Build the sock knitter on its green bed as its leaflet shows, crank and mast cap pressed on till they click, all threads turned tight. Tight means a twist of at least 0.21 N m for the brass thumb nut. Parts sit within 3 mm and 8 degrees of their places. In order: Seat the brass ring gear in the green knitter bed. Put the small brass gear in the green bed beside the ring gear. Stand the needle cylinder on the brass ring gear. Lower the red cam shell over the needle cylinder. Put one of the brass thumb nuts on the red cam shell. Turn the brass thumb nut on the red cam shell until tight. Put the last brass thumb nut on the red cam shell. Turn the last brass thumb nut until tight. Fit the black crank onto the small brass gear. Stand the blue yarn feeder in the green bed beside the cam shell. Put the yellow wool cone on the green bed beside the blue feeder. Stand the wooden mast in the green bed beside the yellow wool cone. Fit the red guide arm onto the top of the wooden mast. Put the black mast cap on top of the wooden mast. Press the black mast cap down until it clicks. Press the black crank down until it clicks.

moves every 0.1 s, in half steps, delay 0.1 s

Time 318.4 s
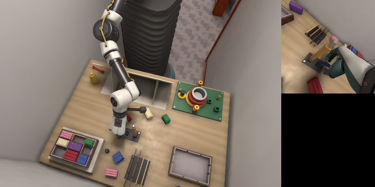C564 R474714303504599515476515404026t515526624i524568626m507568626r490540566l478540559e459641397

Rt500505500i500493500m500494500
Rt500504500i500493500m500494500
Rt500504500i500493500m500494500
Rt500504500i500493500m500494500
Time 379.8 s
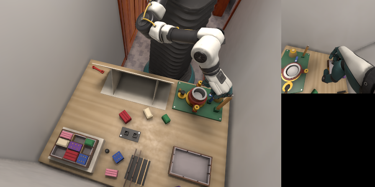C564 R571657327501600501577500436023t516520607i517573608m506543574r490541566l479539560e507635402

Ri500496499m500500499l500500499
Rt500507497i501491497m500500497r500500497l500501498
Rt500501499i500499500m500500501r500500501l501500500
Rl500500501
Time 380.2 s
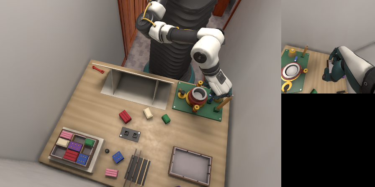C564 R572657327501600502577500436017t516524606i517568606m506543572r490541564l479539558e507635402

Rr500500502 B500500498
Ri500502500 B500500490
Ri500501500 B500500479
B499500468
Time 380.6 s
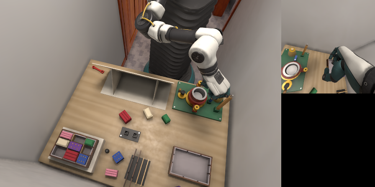C564 R569657327501600502576500435020t516522606i517571608m506543575r490541566l479539559e506635403

B499500457
B499499447
B499499439
B499500431
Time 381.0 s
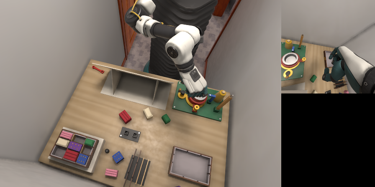C564 R541657330501600501565500424020t516522606i517572608m506543575r490541566l479539560e491635415

B499500425
B499500421
B498499418
B498500416
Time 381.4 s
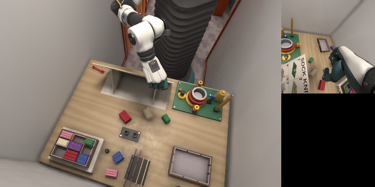C564 R509657340501600501549500413020t516522606i517572608m506543575r490541566l479539560e478635430

B498499419
B499500420
B499499424
B499500430
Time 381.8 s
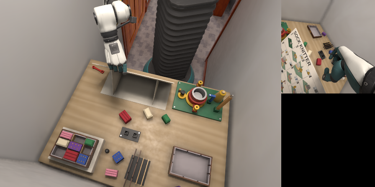C564 R472657361502600501527500404020t516522606i517572608m506543575r490541566l479539560e463635456

B499500436
B499500445
B499499454
B499499464
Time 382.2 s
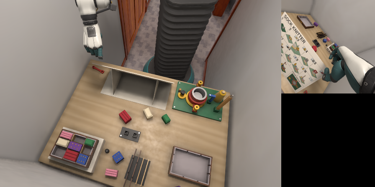C564 R449657381502600500509500400020t516522606i517572608m506543575r490541566l479539560e456635478

B500500474
B500500486
hold
hold
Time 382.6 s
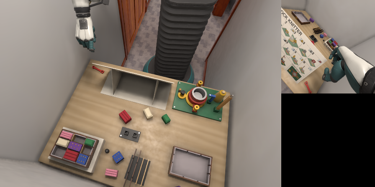C564 R441657390502600500503500400020t516522606i517572608m506543575r490541566l479539560e454635487

hold
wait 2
E502500
E518500
E547499
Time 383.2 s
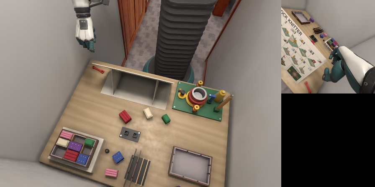C564 R441657390502600500503500400020t516522606i517572608m506543575r490541566l479539560e454635487

E582499
E611498
E626498
E624498
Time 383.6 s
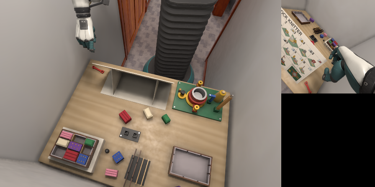C564 R441657389502600500503500400020t516522606i517572608m506543575r490541566l479539560e454635487

E605498
E571499
hold
hold
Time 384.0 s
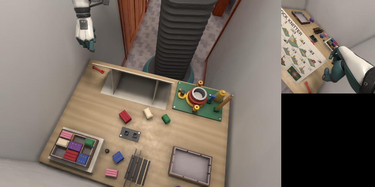C564 R441657389502600500503500400020t516522606i517572608m506543575r490541566l479539560e454635487

hold
hold
hold
hold
R491502497498506502500
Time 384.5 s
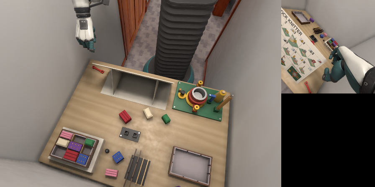C564 R441657390502600500503500400020t516522606i517572608m506543575r490541566l479539560e454635487

R477510496494512503500
R459526495490520504500
R444542495491526506500
R438562503493532505500
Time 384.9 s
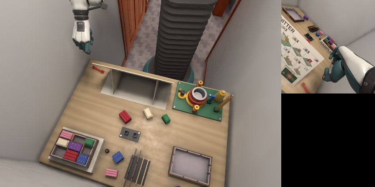C564 R435661388500600496493496400020t516522606i517572608m506543575r490541566l479539560e454636489

R443578508495532505500
R452590516496530503500
R463594523498526502500
R475598531500524502500
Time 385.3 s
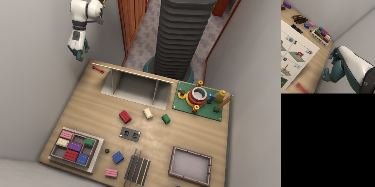C564 R423678390496600493472493404020t516522606i517572608m506543575r490541566l479539560e457642492

R484594535502520502500
R493596542504518499500
R500596545504516497500
R508596545504514497500
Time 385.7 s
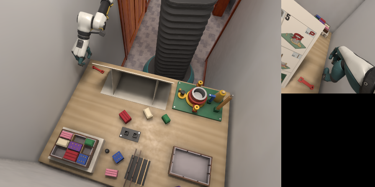C564 R419698398496600496459495409020t516522606i517572608m506543575r490541566l479539560e461649496

R512592547504514497500
R518586548504512497500
R522576545503510495500
R520556533503506495500
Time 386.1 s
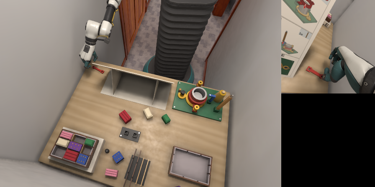C564 R422719408499600499450498414020t516522606i517572608m506543575r490541566l479539560e468657503

R516538524
R508516513
hold
hold
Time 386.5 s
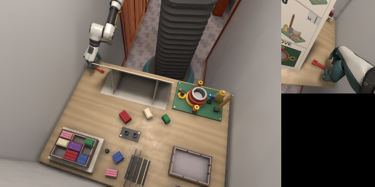C564 R424725412500600500449500414020t516522606i517572608m506543575r490541566l479539560e470659505

hold
hold
hold
R504496497
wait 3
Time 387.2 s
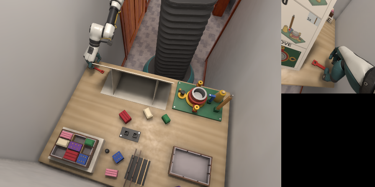C564 R424725411500600500449500414020t516522606i517572608m506543575r490541566l479539560e470659504

R502514500
R502532502
R502546502t500503500i500497499m500500499r500500499l500500499
R502548502t501503500i500497500r500499500l501500500
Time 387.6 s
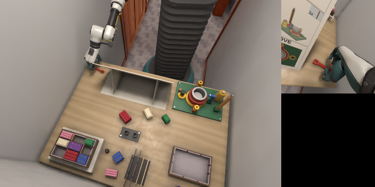C564 R424729412500600500449500414020t516522606i517571608m506543575r490541566l478539559e472661503

R504548499i501497499r500500499
R502540500i500499500r500500501l500500501
R502530500t500502499i500497499r500500499l500500499
R502518500t500499500i500500501m500500501r500500501l500500501
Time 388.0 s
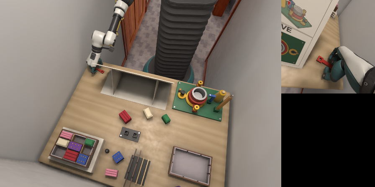C564 R424739411500600500449500414015t517525606i517568607m506543574r490540566l479539560e477665498

R502508502t500503499i500496499m500500499r500500499l500500499
Rt500499501i500501501m500500501r500500501l500500501
Ri500502501
Ri499504502
Rt500504501i500497502
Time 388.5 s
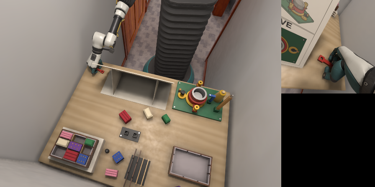C564 R424741411500600500449500414014t517526606i518567607m506543575r490540566l479539560e478666496

Ri500496501
hold
Rt501503500i501495500
hold
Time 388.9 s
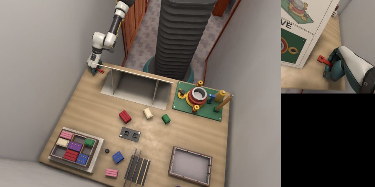C564 R424741411500600500449500414008t517530607i518564607m506543575r490540567l479539560e478666496

Rt500502500i500495501
Rt500502500i500496501
Rt500503500i500495500
Rt500503500i501495500
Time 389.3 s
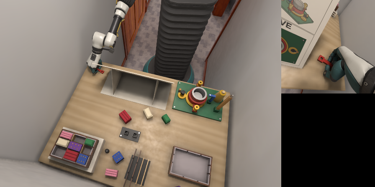C564 R424740411500600499449499414003t517532607i518558608m506543575r490540567l479539560e478666496

Rt500499500i500499500
Rt500502498i500498498m500500498r500500498l500500499
Rt501504497i501496497m500500497r500500497l501500497
Rm500500497
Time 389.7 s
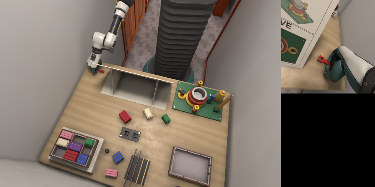C564 R424741411500600500449500414002t517533606i519557607m507543574r490540566l479539560e478666496

Ri501496499m500500497r500500497l501501497
Rm500500497r500500497l501500497
Rm500500497
R504500501m500500497r500500497l500500498
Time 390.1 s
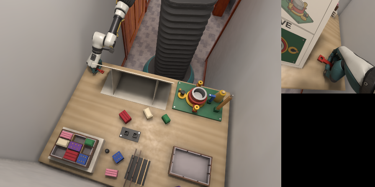C564 R424741411500600499449499414001t518534606i519557607m507543570r491540562l479539556e478666496

R504498501
R504484501m500500497r499500497l500500498
R502466502
R500438500m500500497r500501498l500501498
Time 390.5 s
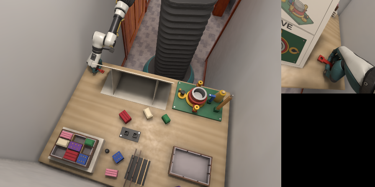C564 R424738411500600500449500414001t518534606i519557608m507543566r490540558l479539553e477665498

R500418500500502500500
R499402492502504502500
R495398485504510501500m500501499r499501499l500501499
R489394473505516505500
